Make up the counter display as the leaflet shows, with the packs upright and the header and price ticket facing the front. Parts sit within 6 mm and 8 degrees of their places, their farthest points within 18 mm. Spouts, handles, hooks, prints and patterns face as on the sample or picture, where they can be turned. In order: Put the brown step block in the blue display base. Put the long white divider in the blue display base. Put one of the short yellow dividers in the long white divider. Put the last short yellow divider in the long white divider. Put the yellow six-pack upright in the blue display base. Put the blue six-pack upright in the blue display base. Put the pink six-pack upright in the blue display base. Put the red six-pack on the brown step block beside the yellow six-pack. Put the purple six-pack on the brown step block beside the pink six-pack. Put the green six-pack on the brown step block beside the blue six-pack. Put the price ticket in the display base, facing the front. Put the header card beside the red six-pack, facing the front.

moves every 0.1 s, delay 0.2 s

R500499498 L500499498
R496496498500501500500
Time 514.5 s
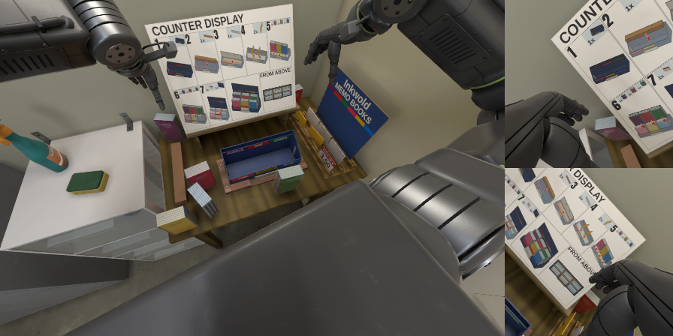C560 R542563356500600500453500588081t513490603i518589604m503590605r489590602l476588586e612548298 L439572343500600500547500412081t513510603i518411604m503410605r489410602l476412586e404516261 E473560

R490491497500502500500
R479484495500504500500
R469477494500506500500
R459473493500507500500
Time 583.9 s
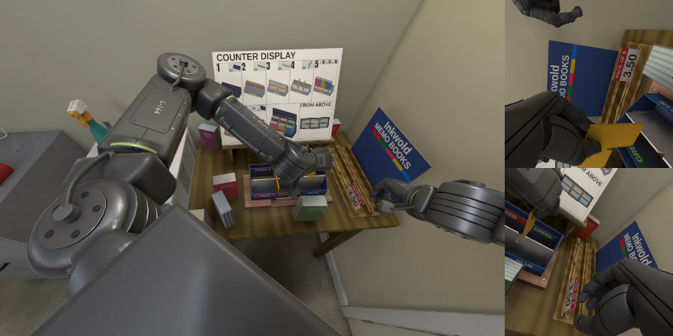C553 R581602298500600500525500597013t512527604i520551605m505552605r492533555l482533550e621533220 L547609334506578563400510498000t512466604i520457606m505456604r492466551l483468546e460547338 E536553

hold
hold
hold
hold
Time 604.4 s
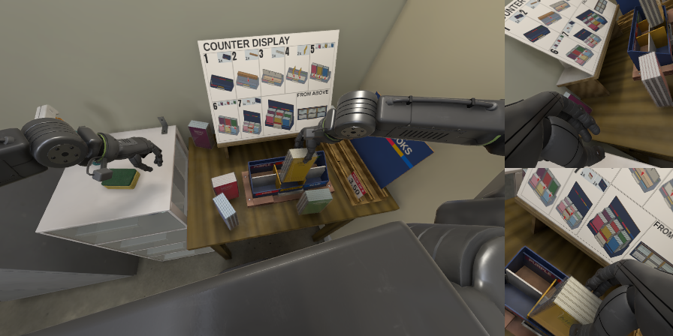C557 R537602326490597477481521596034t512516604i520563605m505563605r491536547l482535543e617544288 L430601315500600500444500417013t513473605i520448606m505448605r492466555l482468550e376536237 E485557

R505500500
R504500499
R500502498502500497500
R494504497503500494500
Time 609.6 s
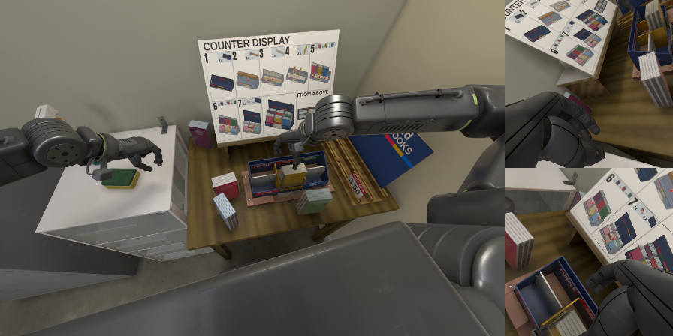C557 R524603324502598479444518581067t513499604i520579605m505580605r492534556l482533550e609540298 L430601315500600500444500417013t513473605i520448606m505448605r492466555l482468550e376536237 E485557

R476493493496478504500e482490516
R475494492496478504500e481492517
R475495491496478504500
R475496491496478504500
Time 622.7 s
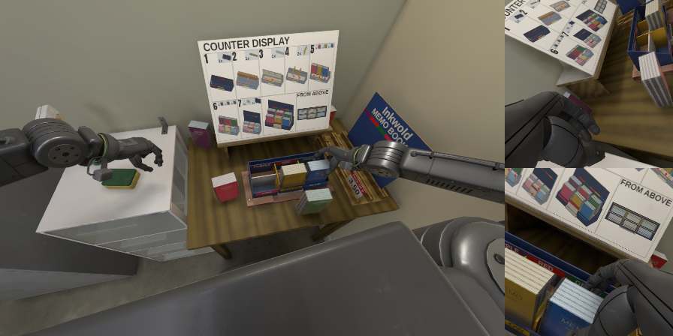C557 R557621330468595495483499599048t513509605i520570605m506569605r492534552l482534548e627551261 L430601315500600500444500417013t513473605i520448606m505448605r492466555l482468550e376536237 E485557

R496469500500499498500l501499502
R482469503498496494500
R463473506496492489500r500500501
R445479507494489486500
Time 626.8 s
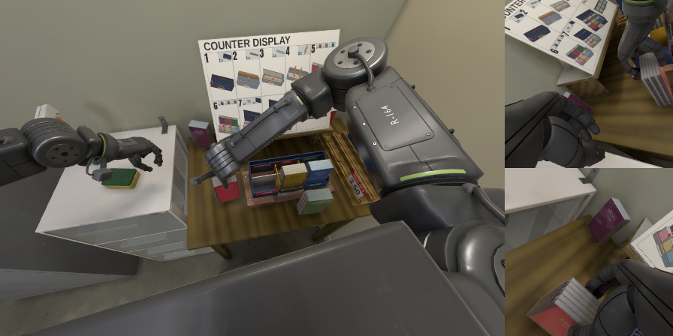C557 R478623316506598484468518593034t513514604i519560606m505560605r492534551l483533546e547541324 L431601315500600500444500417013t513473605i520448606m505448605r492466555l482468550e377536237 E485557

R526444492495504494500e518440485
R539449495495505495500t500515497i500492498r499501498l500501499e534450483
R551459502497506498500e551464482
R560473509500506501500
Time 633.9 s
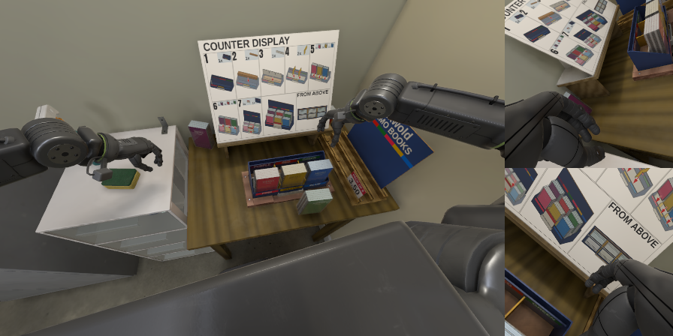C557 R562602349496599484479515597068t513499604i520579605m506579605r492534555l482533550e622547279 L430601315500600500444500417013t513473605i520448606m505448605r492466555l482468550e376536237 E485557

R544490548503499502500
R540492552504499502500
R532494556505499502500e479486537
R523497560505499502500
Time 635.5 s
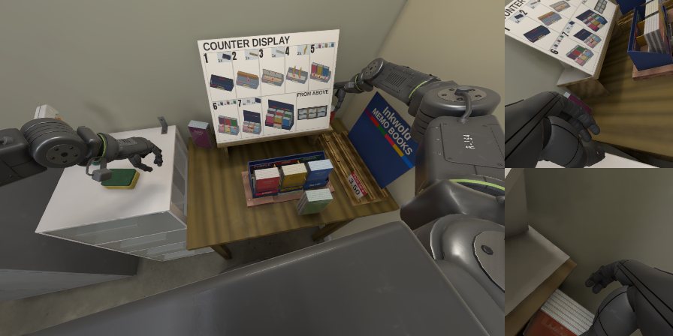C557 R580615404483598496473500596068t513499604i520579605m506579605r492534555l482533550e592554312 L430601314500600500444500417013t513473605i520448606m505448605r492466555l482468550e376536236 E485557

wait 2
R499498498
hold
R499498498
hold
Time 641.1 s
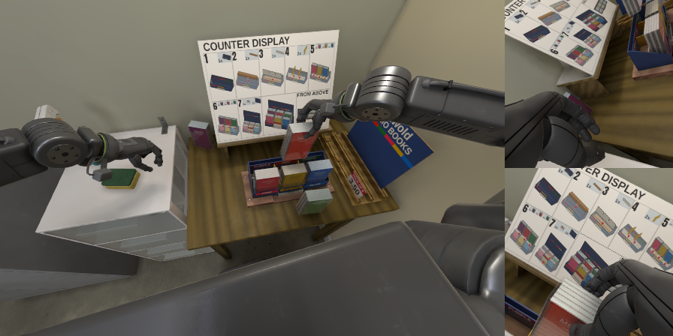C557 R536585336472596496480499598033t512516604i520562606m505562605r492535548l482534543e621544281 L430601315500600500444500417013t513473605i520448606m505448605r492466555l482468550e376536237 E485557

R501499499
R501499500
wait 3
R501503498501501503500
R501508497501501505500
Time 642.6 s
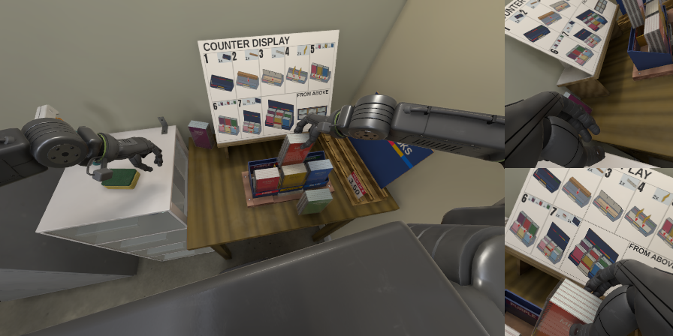C557 R536597336466594496482497598033t512516604i520562606m505562605r492535548l482534543e622547279 L430601315500600500444500417013t513473605i520448606m505448605r492466555l482468550e376536237 E485557

R500506502
R500505501
R500504499
R500503499
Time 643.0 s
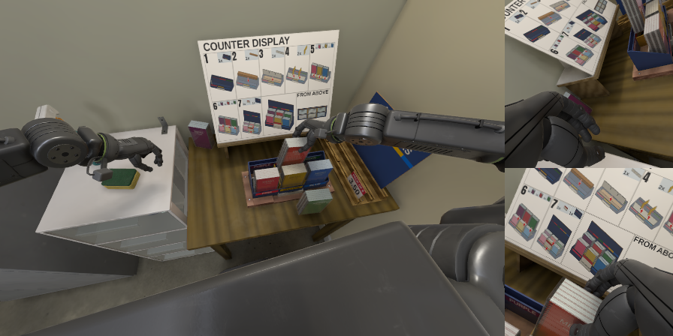C557 R535601337465594496482497598033t512516604i520562606m505562605r492535548l482534543e621548280 L430601315500600500444500417013t513473605i520448606m505448605r492466555l482468550e376536237 E485557

R501502499
R503501499
R504500499
R504500499500500499500
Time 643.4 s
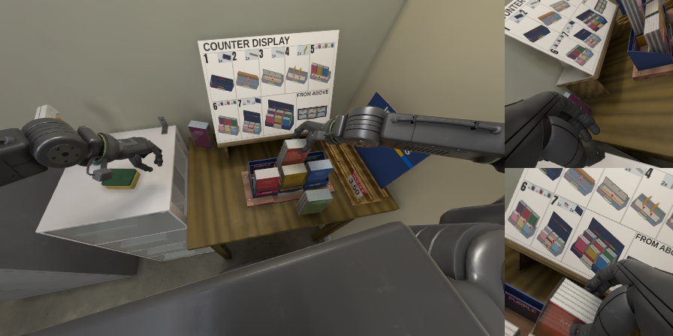C557 R536602337465594496482497598033t512516604i520562606m505562605r492535548l482534543e621548280 L430601315500600500444500417013t513473605i520448606m505448605r492466555l482468550e376536237 E485557

R500502498500500496500
R495505498501500493500
R489507497502500491500
R487507496502500491500e486491527 Le500500500
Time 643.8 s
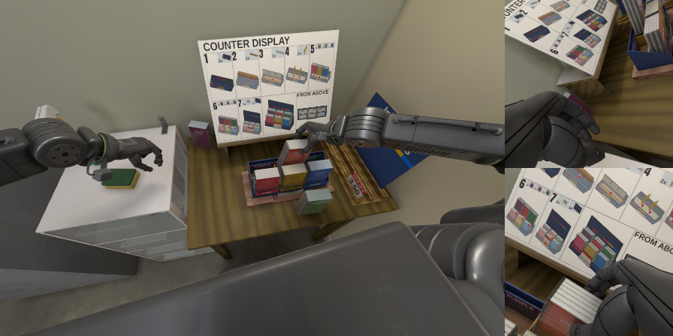C557 R537603337467594496482498598033t512516604i520562606m505562605r492535548l482534543e621548280 L430601315500600500444500417013t513473605i520448606m505448605r492466555l482468550e376536237 E485557

R490504496
R495501498501500497500
hold
hold
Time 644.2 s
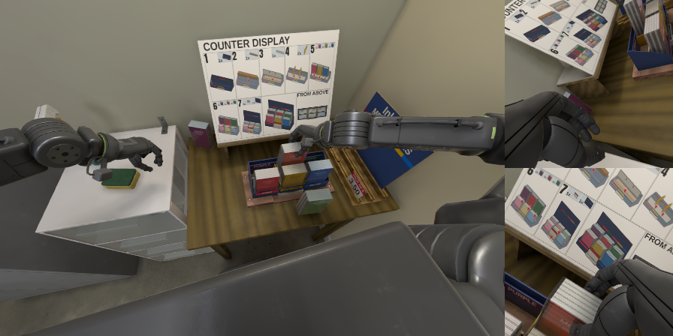C557 R533606336476597498481497598033t512516604i520562606m505562605r492535548l482534543e618546287 L430601315500600500444500417013t513473605i520448606m505448605r492466555l482468550e376536237 E485557

hold
hold
R500505498
R500510498
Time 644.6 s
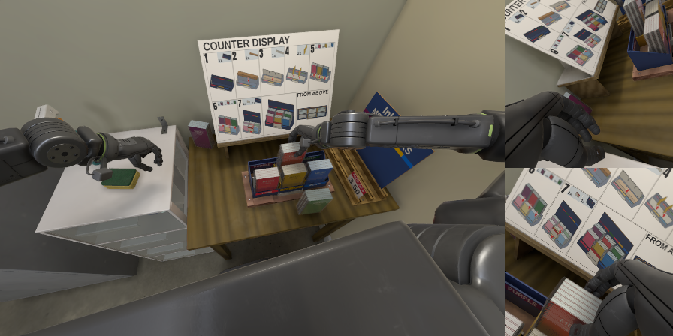C557 R533606336477597498482497598033t512516604i520562606m505562605r492535548l482534543e617545288 L430601315500600500444500417013t513473605i520448606m505448605r492466555l482468550e376536237 E485557

R500514498
R500515499
R500513499
R500510499
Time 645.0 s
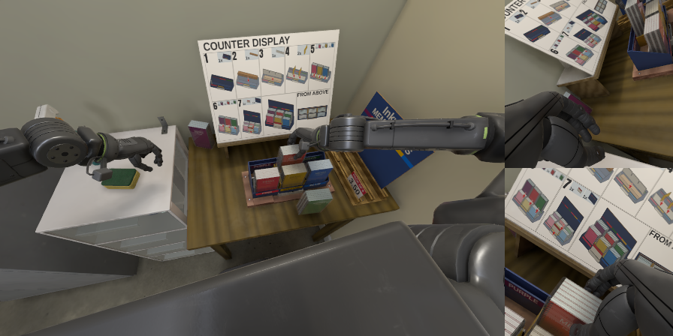C557 R533609336477597498481497598033t512516604i520562606m505562605r492535548l482534543e617546289 L430601315500600500444500417013t513473605i520448606m505448605r492466555l482468550e376536237 E485557

R500506499e499505502
hold
hold
hold
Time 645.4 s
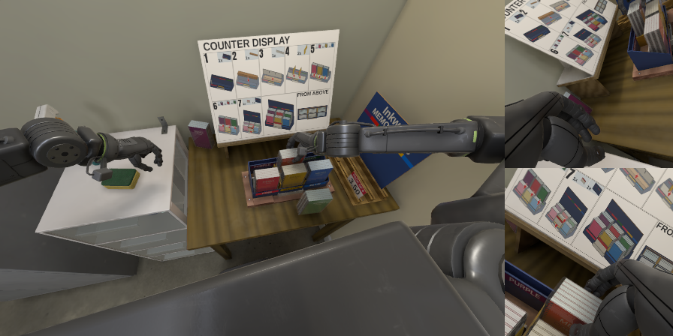C557 R533613336477597498481497598033t512516604i520562606m505562605r492535548l482534543e616547290 L430601315500600500444500417013t513473605i520448606m505448605r492466555l482468550e376536237 E485557

hold
R500501499t501507499i500496499m500497499r500501500
Rt499500500i500499500m500499500r500500499
Rt500499500i500501500m500501500r500499500
R501499499t500498500i500502500m500502500r500499500
R501498499t500498500i500502500m500502500
Rt500497500i500503500m500503500
Rt500495500i500505500m500505500r500500502l500499502
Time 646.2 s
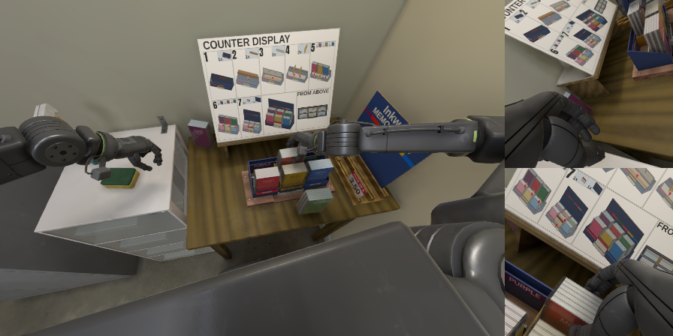C557 R533612336477597498482497598037t512515604i520564606m505564605r492534547l482534543e616547290 L430600315500600500444500417013t513473605i520448606m505448605r492466555l482468550e376536237 E485557

Rm500504500r500501504l500499504
Rt501497500r500500504l500499504
hold
R500494499500500499500r500500502 L501499502500499500500t500505500i500495500m500495501
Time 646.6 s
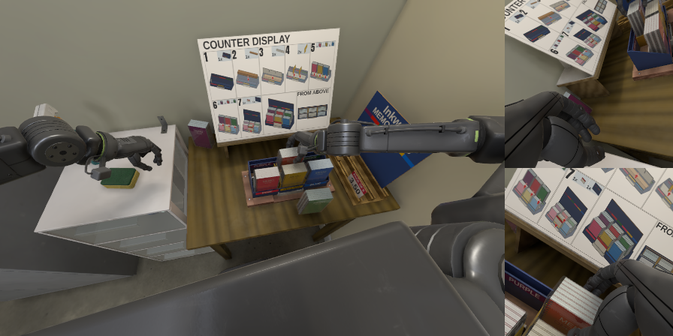C557 R533612336477597498481497598046t512510604i520569606m505569605r492534549l482534545e616547290 L430600315500600500444500417013t513473605i520448606m505448605r492466555l482468550e376536237 E485557

R501484499500501498500l500500501 L503497508500498500500t500510500i500490500m500489501
R504473498499500497500r500500502l500500501 L507496518500496500500t500515499i500485499m500485500
R510466496499498497500l500500501 L510497528499494500500t500517500i500483500m500483500
R523466492498495495500r500500502l500500501 L513501537499492500500t500518500i500482500m500483500e517492541
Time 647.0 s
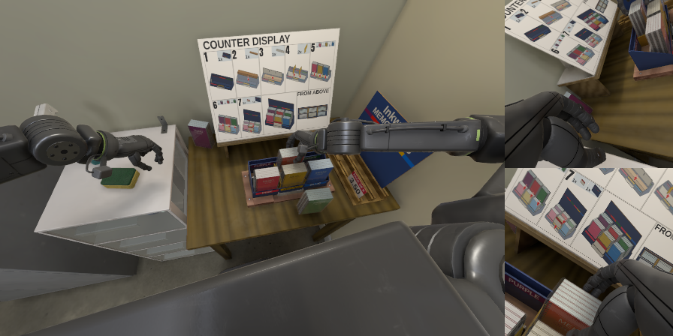C557 R533610336478597498482497598048t513509604i520570606m505569605r492534553l482533548e616546289 L431600316500600499445500417022t513478605i520443606m505443606r492466555l482468550e377535238 E485557

R539470486496490493500l501500502 L514504543498490500500t500513500m500488500e522491546
R552477480494486491500 L515506547498489500500
R560484477493484491500 L514508548498489500500
R562492475496483492500 L514510549499489500500
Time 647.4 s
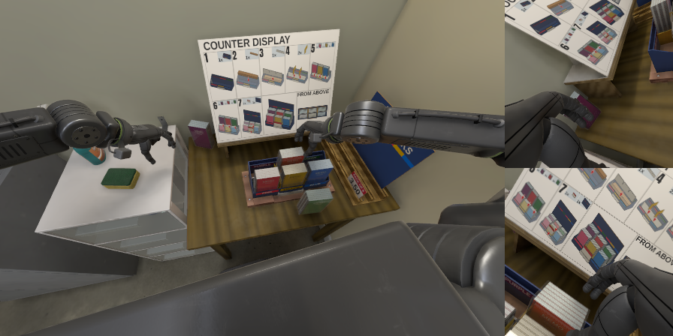C557 R540600334484599495477501597048t513509604i520570606m505569605r492534555l482533549e621547280 L434601327500600497452498412063t512498605i520422606m505423606r492466555l482468550e382533250 E485557

R563500475501483494500 L512511549500489500500
R563506474505483496500 L512512549502490500500
R562512475509484497500 L511513548503491501500e534510537
R556512477509486497500 L511514548503492501500
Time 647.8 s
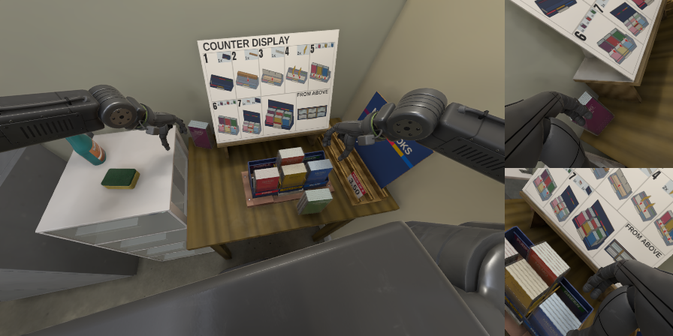C557 R561596326494599489459508591048t513509604i520570606m505569605r492534555l482533550e627555257 L438604345501600494464495407067t512501605i520421606m505421606r492466555l482468550e391534266 E485557

R545510481507489497500e490513454 L510514548504492501500
R530505487504492497500 L510515547504493501500
R516502493 L508514544504494501500
L507513537503495501500
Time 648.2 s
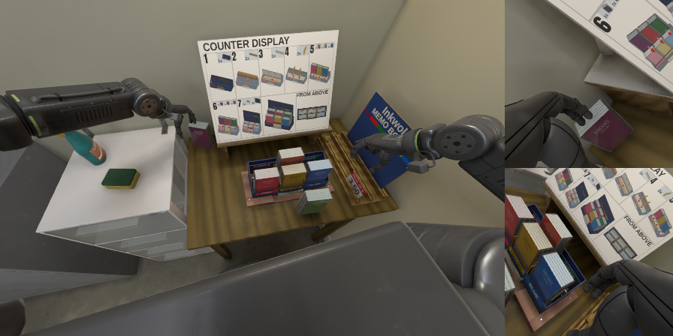C557 R581600320498600499444500583048t513509604i520570606m505569605r492534555l482533550e625562234 L442609362501600497473497404067t512501605i520421606m505421606r492466555l482468550e402539279 E485557

L505511528
L503508518501498500500
hold
L499501502501499500500
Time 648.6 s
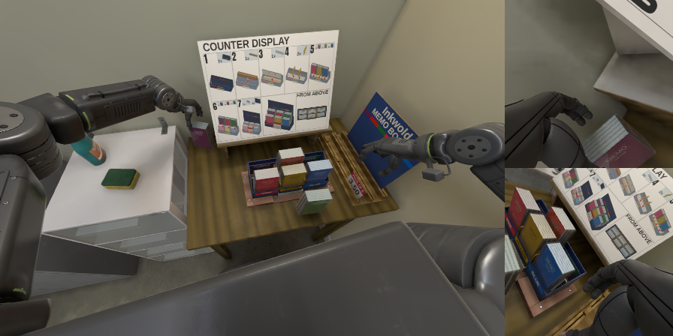C557 R585601318500600500441500581048t513509604i520570606m505569605r492534555l482533550e624563230 L445614375500600499479499402067t512501605i520421606m505421606r492466555l482468550e414547286 E485557

hold
hold
hold
hold
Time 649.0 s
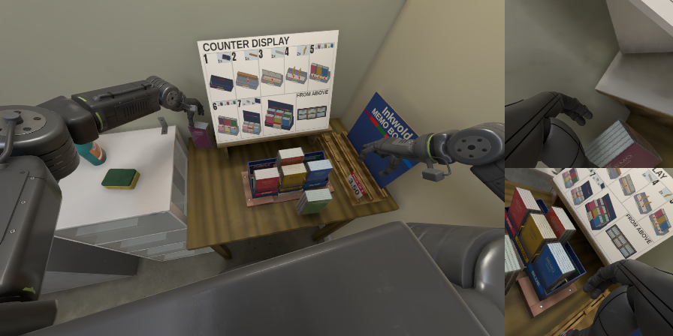C557 R585601318500600500441500581048t513509604i520570606m505569605r492534555l482533550e624563230 L445615378500600500480500402067t512501605i520421606m505421606r492466555l482468550e417549288 E485557

hold
hold
L498499498
hold
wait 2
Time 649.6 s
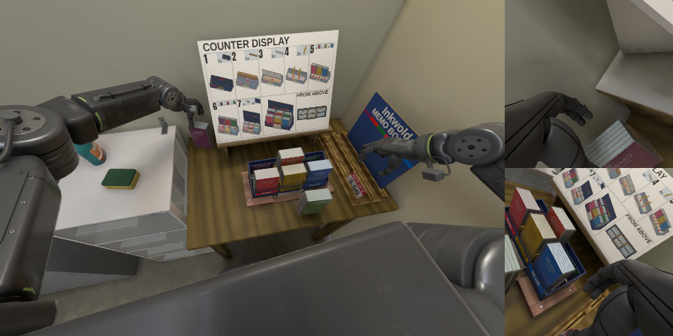C557 R585601318500600500441500581048t513509604i520570606m505569605r492534555l482533550e624563230 L445615378500600500480500402067t512501605i520421606m505421606r492466555l482468550e416549288 E485557

L500507499t500498500i500502500m500502500
L499516499t500492500i500508500m500508500
L500522498t500489500i500511500m500512500
L499522499t500489500i500511500m500512500
L499515498t500490500i500511500m500512500
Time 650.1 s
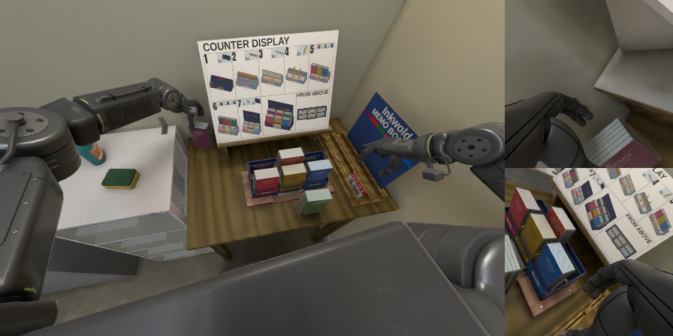C557 R585601318500600500441500581048t513509604i520570606m505569605r492534555l482533550e624563230 L445617378500600500480500402062t513498605i520424606m505424606r492466555l482468550e417550288 E485557

Lt500490500i500510500m500506500
L499502498t500492500i500506500m500506500
Lt500500499i499502499m500502499
Lt501495499i499504499m500505498r500500499l500499499
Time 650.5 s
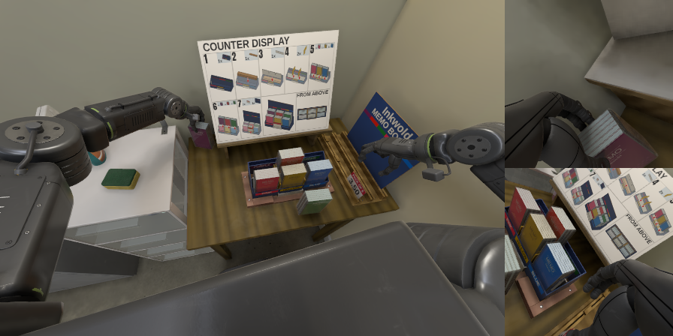C557 R585601318500600500441500581048t513509604i520570606m505569605r492534555l482533550e624563230 L445623378500600500480500402036t513486605i520437606m505437606r492466555l482468550e418554288 E485557

Lt501488498i499507499m500507498r500500497l501500498
Lt501485497i499507499l501500498
Lt501484497i499508498m499508498l501500498
L499494498m499509498r500500498l500500498
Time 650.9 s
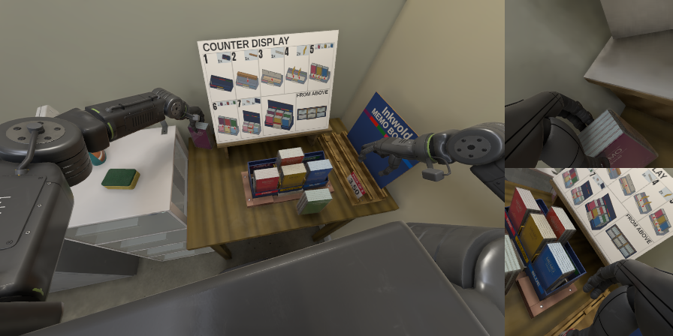C557 R585601318500600500441500581048t513509604i520570606m505569605r492534555l482533550e624563230 L445624378500600500480500402034t513485605i520439605m506439605r492466553l482467549e418554288 E485557

L499486497r500500498l500500498e497489500
L500475489500499500500m500508498r500500498l500500498e488475496
L500468475500497500500
L501463459499495500500t500484497r500500498l500499498
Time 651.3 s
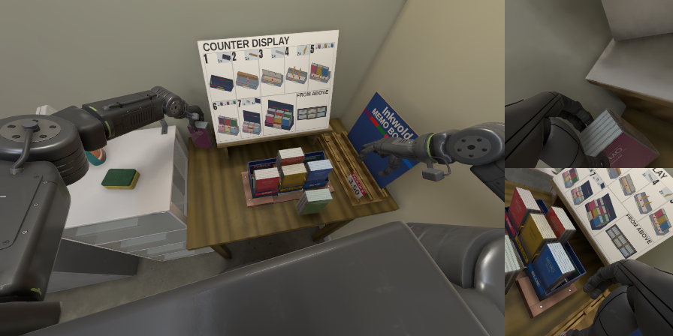C557 R585601318500600500441500581048t513509604i520570606m505569605r492534555l482533550e624563230 L445621377500600500480500402033t513485604i520439605m505439605r492466551l482467546e418553288 E485557

L503463448498493501500
L507463443496493502500e475454477
L512464441495493502500t500485497i500508499r500499499l500499499e481458478
L517465442495493502500e487462480
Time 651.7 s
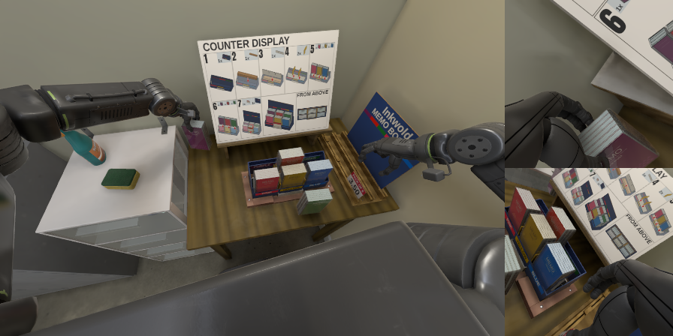C557 R585601318500600500441500581048t513509604i520570606m505569605r492534555l482533550e624563230 L446610365499600499487499401033t512485605i520439605m505439605r492466549l482466544e408539283 E485557

L521466443496493502500e492466482
L527467446497493502500r499499499l500499499e500468487
L534469449498493502500e507470492
L541471453499493501500e516473499
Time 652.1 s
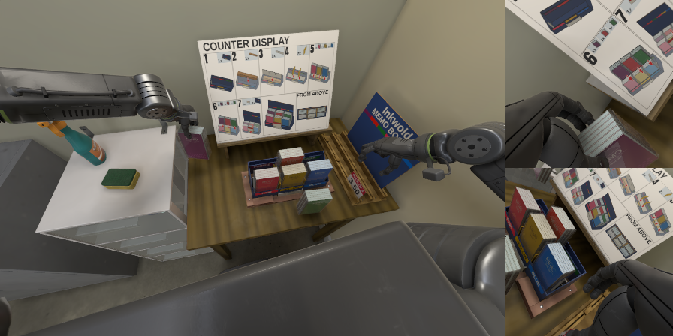C557 R585601318500600500441500581048t513509604i520570606m505569605r492534555l482533550e624563230 L452598345497600495495494400033t512485604i520440606m505439606r492466548l482465543e403525275 E485557

L548473459500493500500e524475505
L554476467501492499500e534478511
L559480475502492499500e544481517
L563485483503492498500e552487520
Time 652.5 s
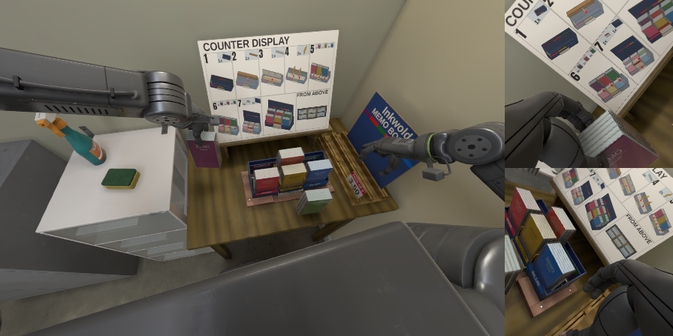C557 R585601318500600500441500581048t513509604i520570606m505569605r492534555l482533550e624563231 L467588331496600494504494400033t512485604i520440606m505439606r491465547l482465543e407515274 E485557

L566489491504492498500t502484497r500499499e558492522
L565494499504493498500e561499521
L563498506504494498500e560507521
L554502509503495498500e549518520
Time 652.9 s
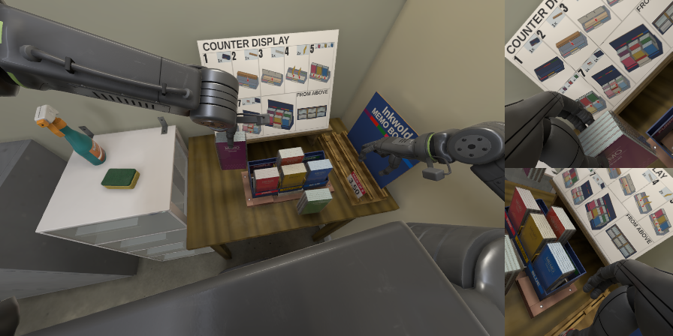C557 R585601318500600500441500581048t513509604i520570606m505569605r492534555l482533550e624563231 L489584326498600498514498401033t512485604i520440606m505439606r491464547l482465543e423510280 E485557

L541505510e535525518
L525506507501498499500e520525514
L511504503
L503501500
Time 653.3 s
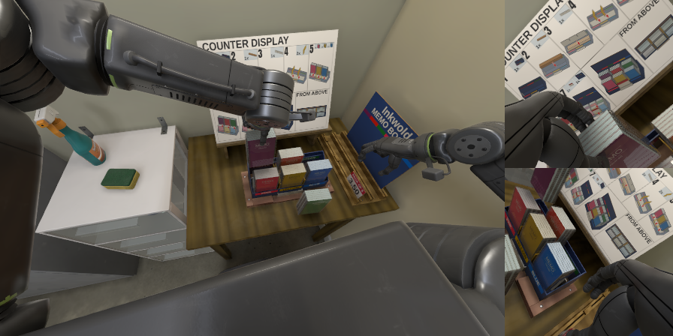C557 R585601318500600500441500581048t513509604i520570606m505569605r492534555l482533550e624563230 L506585330499600500519500402033t513485605i520440606m505439606r491464547l482465542e440514288 E485557

hold
hold
hold
L500501500
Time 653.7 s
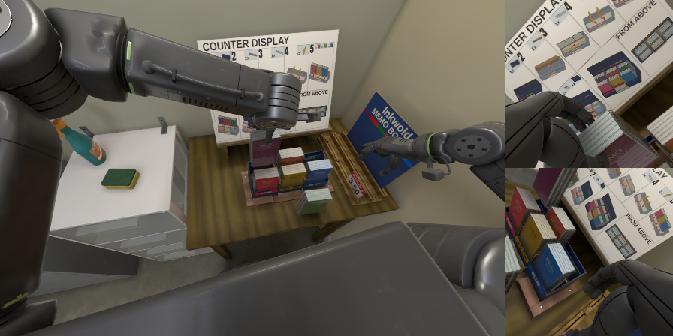C557 R585601318500600500441500581048t513509604i520570606m505569605r492534555l482533550e624563230 L509586331500600501520501402033t513485605i520440606m505439606r491464547l482465542e443518290 E485557

L500505500500499500500e502510504
L500513499e500520507
L500520498e498528509
L500524498e500533510
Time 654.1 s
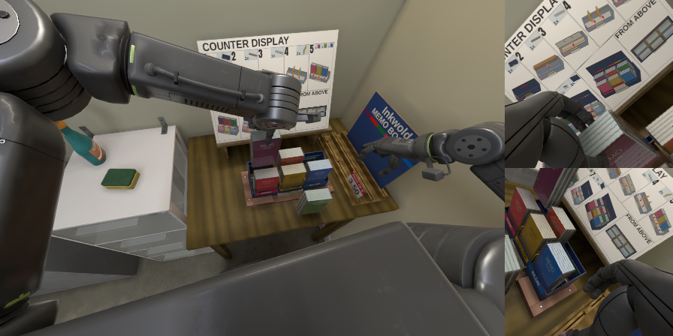C557 R585601318500600500441500581048t513509604i520570606m505569605r492534555l482533550e624563230 L509587331500600500520500402033t513485605i520440606m505439606r491464547l482465542e443519290 E485557

L500525498e500529508
L500523498e502524506
L499519498e501519504
L499513500501500500500e501515503
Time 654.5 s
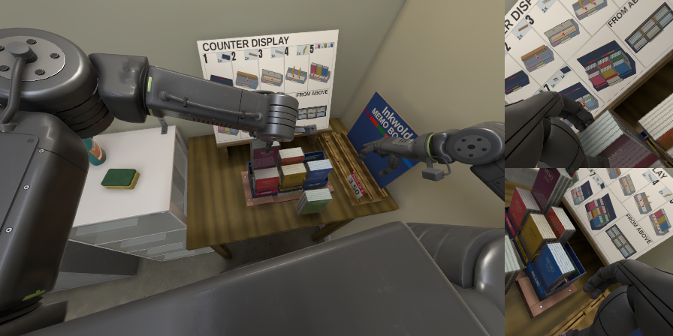C557 R585601318500600500441500581048t513509604i520570606m505569605r492534555l482533550e624563230 L509595331500600500521500402033t513485605i520440606m505439606r491464547l482465542e442529293 E485557

L498509502e500512502
L498507502
L499508501
L501508500
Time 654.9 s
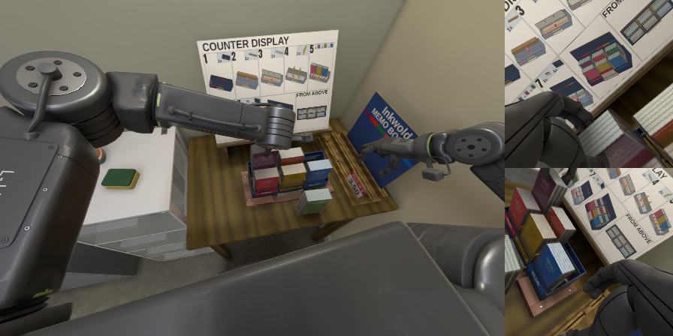C557 R585601318500600500441500581048t513509604i520570606m505569605r492534555l482533550e624563230 L509601331499600501521501402033t513485605i520440606m505439606r491464547l482465542e442535294 E485557

L502508499
L501506498
hold
hold
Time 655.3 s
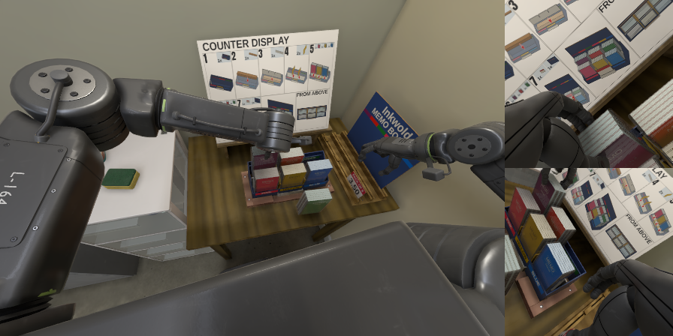C557 R585601318500600500441500581048t513509604i520570606m505569605r492534555l482533550e624563230 L509604332499600501521501402033t513485605i520440606m505439606r491464547l482465542e442537294 E485557

hold
hold
L500505499e501508501
L500511499e502516502
L499517498
